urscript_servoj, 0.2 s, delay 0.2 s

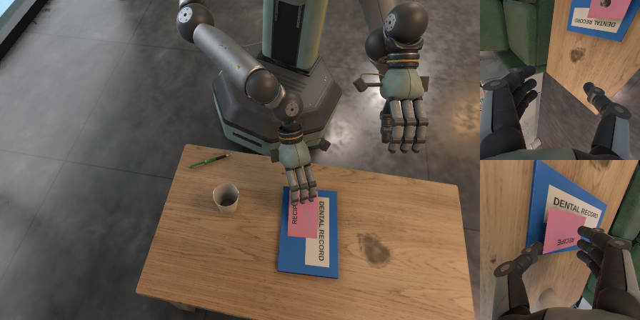R joints 64 -19 -78 56 -48 -43 92, 566 326 56, 44 41 -80, 58 54 60, 56, tips 0 -37 145, 23 36 146, 0 36 146, -23 36 147. L joints 5 33 17 141 41 -115 -13, 461 479 267, 63 34 -70, -61 -33 -72, 77, tips 0 49 145, 23 -46 147, 0 -46 147, -23 -46 147. Torso joints 341. Camera 961 411 874, -43 -28 -86, -49 87 -4
servoj([1.1242, -0.3397, -1.3593, 0.9705, -0.8295, -0.7436, 1.6037]) # right
rq_move(143) # right
set_thumb([0.000, -0.037, 0.145]) # right
set_index([0.023, 0.036, 0.146]) # right
set_middle([0.000, 0.036, 0.146]) # right
set_ring([-0.023, 0.036, 0.147]) # right
servoj([0.0917, 0.5690, 0.2976, 2.4678, 0.7232, -2.0075, -0.2320]) # left
rq_move(99) # left
set_thumb([0.000, 0.049, 0.145]) # left
set_index([0.023, -0.046, 0.147]) # left
set_middle([0.000, -0.046, 0.147]) # left
set_ring([-0.023, -0.046, 0.147]) # left
set_torso([0.341])

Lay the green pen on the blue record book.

servoj([1.1434, -0.2989, -1.3008, 1.1420, -0.9965, -0.8283, 1.7550]) # right
rq_move(141) # right
set_index([0.023, 0.035, 0.146]) # right
set_middle([0.000, 0.036, 0.147]) # right
servoj([0.0910, 0.5678, 0.2980, 2.4673, 0.7238, -2.0064, -0.2332]) # left
set_thumb([0.000, 0.048, 0.145]) # left
set_index([0.023, -0.047, 0.147]) # left
set_middle([0.000, -0.047, 0.147]) # left
